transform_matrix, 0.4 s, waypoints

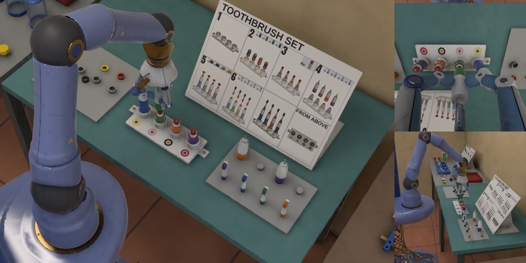R 448 33 974, -1 0 -100, 50 86 -1, 19, tips 0 -19 132, 15 9 132, -15 8 132. Base. Camera -285 -560 2186, 48 31 -82, 58 -81 4
matrix: -0.863 0.505 -0.009 0.448 0.505 0.863 -0.002 0.033 0.006 -0.007 -1.000 0.974; gripper: 0.019; thumb: 0.000 -0.019 0.132; index: 0.015 0.009 0.132; middle: -0.015 0.008 0.132
base: 0.000 0.000 0.000

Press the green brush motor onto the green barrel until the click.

matrix: -0.863 0.505 -0.006 0.449 0.505 0.863 0.000 0.033 0.005 -0.003 -1.000 0.971; gripper: 0.004; thumb: 0.000 -0.004 0.122; index: -0.005 -0.003 0.115; middle: 0.005 -0.003 0.115
